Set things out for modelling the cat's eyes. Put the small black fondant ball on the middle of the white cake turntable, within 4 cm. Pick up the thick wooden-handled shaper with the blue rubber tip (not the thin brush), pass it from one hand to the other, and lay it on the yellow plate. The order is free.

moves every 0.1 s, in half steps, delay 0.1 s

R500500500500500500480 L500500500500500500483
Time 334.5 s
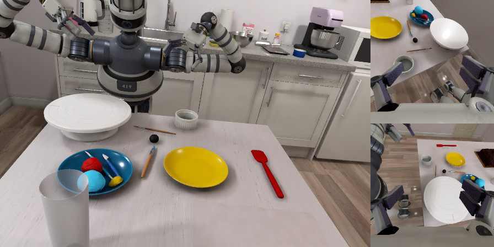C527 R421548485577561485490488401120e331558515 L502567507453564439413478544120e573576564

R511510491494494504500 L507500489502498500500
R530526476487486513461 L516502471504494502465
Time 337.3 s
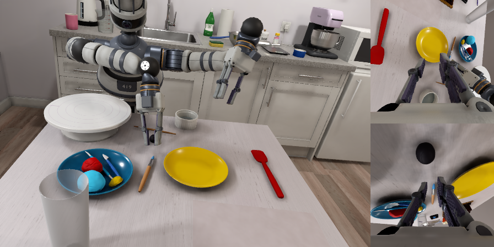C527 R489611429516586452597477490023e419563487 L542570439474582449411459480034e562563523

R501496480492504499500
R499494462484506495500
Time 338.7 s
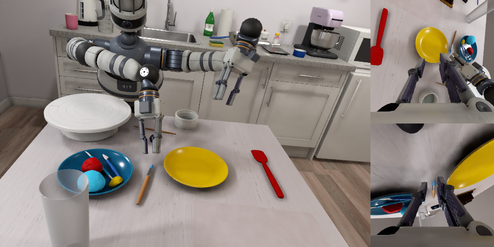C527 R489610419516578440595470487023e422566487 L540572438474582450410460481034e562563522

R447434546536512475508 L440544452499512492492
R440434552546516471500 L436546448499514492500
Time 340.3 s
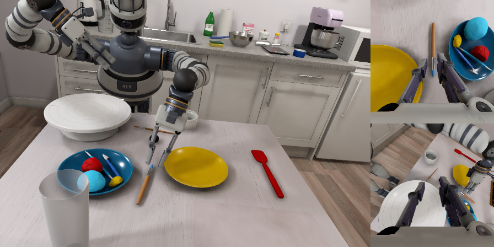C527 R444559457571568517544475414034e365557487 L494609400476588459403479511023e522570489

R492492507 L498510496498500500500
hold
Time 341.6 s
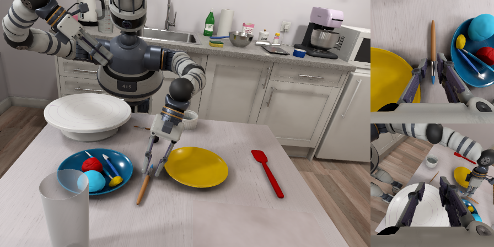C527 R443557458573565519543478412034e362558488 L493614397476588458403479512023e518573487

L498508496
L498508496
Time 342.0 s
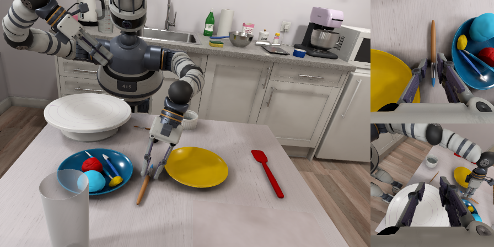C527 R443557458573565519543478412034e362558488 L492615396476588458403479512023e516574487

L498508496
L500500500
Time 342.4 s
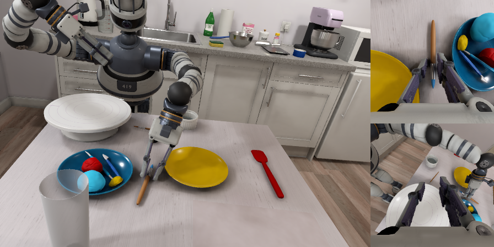C527 R443557458573565519543478412034e362558488 L492616396476588458403479512023e515574487

hold
hold
hold
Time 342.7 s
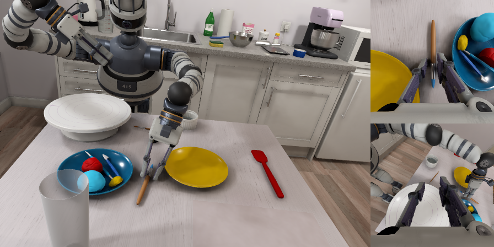C527 R443557458573565519543478412034e362558488 L492616396476588458403479512023e515574487

L500502500
L500504498498500500484
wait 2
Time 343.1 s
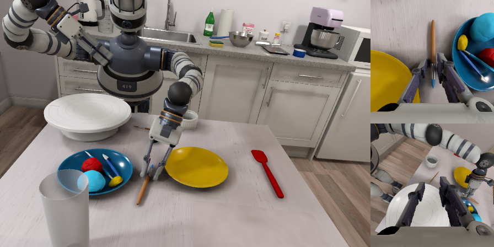C527 R443557458573565519543478412034e362558488 L492616396476587458403479512023e516574487

hold
hold
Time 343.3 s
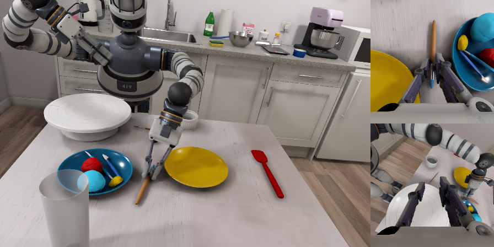C527 R443557458573565519543478412034e362558488 L492616396476587457403479512011e516574487

hold
L502500500
L504490504
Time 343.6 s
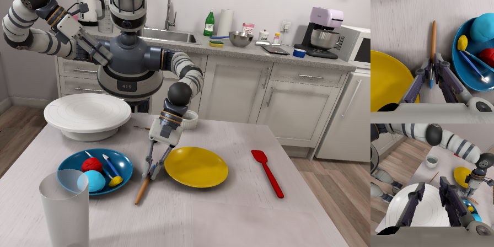C527 R443557458573565519543478412034e362558488 L492616396476587457403479512010e516574487

L507476508
L509460511
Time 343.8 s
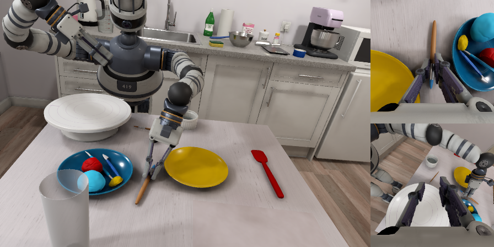C527 R443557458573565519543478412034e362558488 L492616396476587458403479512010e517574487

L511454511
L509468507
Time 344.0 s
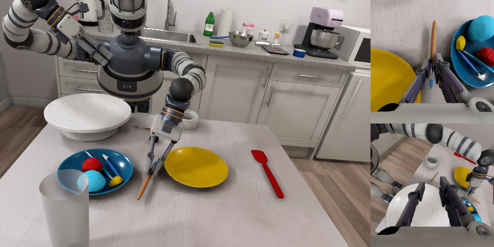C527 R443557458573565519543478412034e362558488 L493612397476587457403479512010e519572488

L504488504
hold
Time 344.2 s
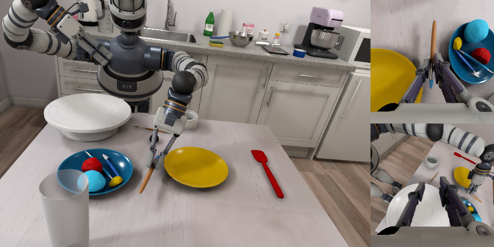C527 R443557458573565519543478412034e362558488 L494608398476587457403479512010e520570488

hold
R508502501 L498486522498510498500
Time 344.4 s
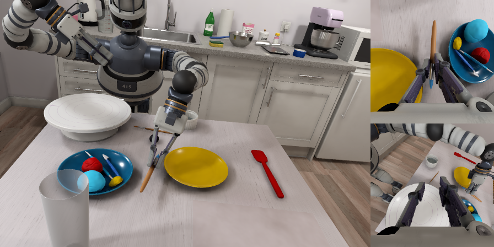C527 R443557458573565519543478412034e362558488 L494608398476587457403479512010e520570488

R518504501 L495474548494520496500
R526506502 L497464572492530495500
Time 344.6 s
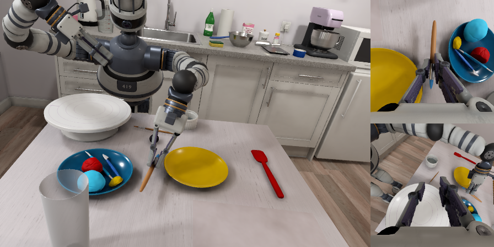C527 R443557458573565519543478412034e363558488 L494607399476587458403480514010e522570489

R526506502500502500500 L496460585492536495500
R526506502 L494458589491538493500
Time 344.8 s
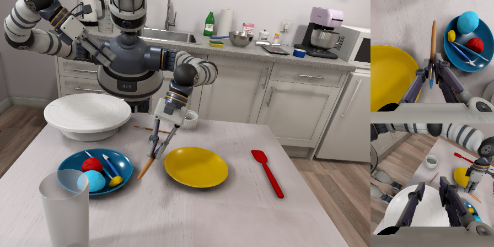C527 R446558458573565519543478412034e364558487 L494604406474586456404483523010e532569493

R530506502498502500500 L494456591489538493500
R534508502498502500500 L495456593489538493500
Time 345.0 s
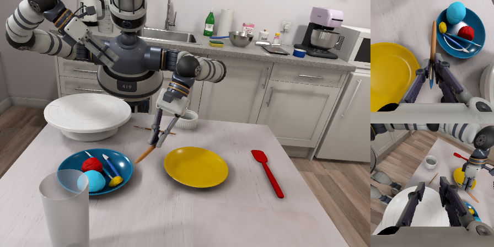C527 R448559459573565519542478412034e365558487 L493599415471585457408486536010e540568498

R532508502 L495454593491540493500
R530508504500502500500 L494456591491540493500
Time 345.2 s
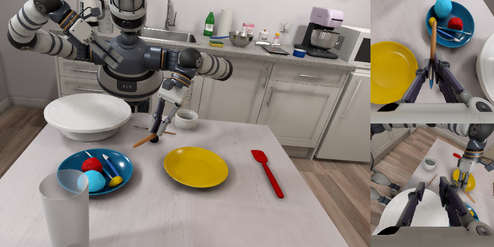C527 R452559459573566518542477412034e367558486 L493595424467584457412491547010e547568503

R530508502 L494456591491540493500
R530508502 L494456591489538493500
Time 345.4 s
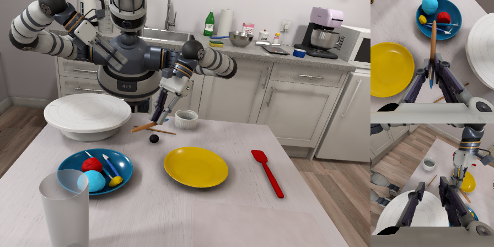C527 R455560459573566518541477412034e368558486 L492591433464583458419495559010e551567507

R526510502 L494456591489538493500
R522512500500502500500 L494456591489538491500
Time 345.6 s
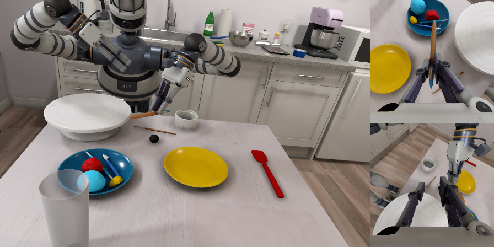C527 R458561459573566517541478412034e370558485 L492586442461583459427500569010e555566512

R518514501 L494456589491538491500e520496529
R516514501 L494458583491536493500
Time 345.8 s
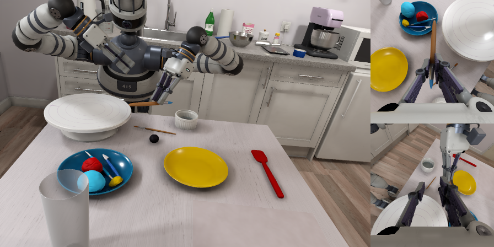C527 R460562459573566517541477412034e371558485 L491582451459582461437505577010e558565516

R512514499 L495466575492532495500
R510514499 L496472560494526494500
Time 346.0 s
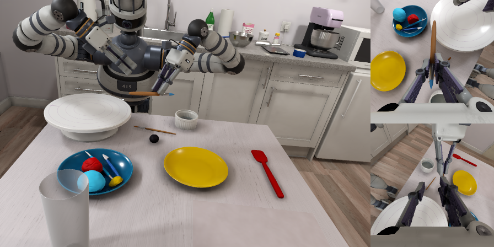C527 R462564460573566517540478411034e372558484 L491578459456582463447510584010e560565519

R508512499 L497478546496520496500
R504508500 L498486526498512498500
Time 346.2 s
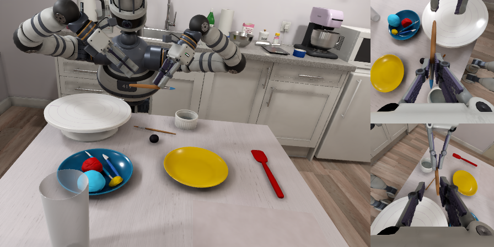C527 R463565459573566517540478411034e372559484 L490575466455582464455513588010e562564521

hold
hold
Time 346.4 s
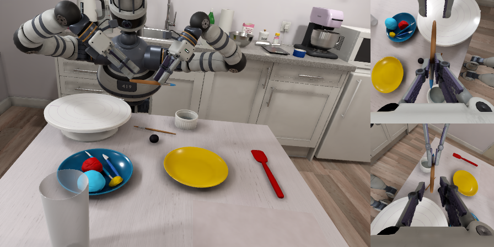C527 R464566459573566517540478411034e372559484 L490573469454582466459515590010e562563522

R500500500
hold
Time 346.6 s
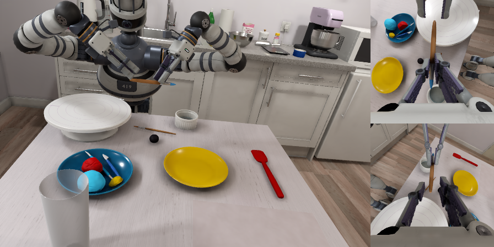C527 R464566459573566517540478411034e372559484 L490573469454582466460515590010e562563522

R508508503500502498500
R523522506500506496500
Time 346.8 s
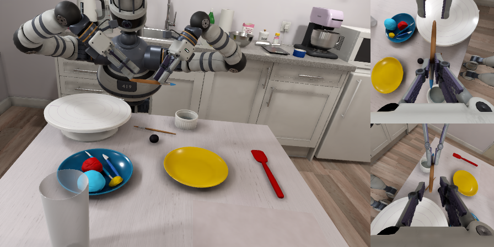C527 R464566459573566517540478411034e372559484 L490573469454582466460514590010e562563522

R531532510500508496500
R531532510502508498500
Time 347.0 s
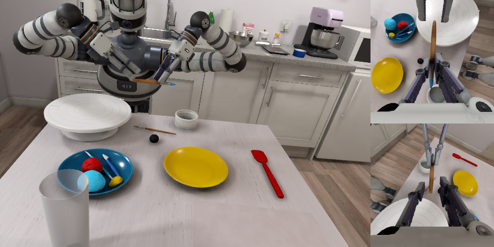C527 R466568460575565515539477411034e372561484 L490573469454582466460514590010e562563522

R527526508
R525522506
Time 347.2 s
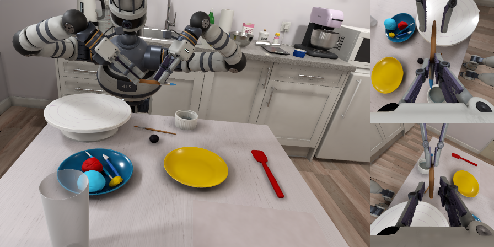C527 R469571461575564513536477409034e372562483 L490573469454582466460514590010e562563522

R518514505500500498472
R510508501
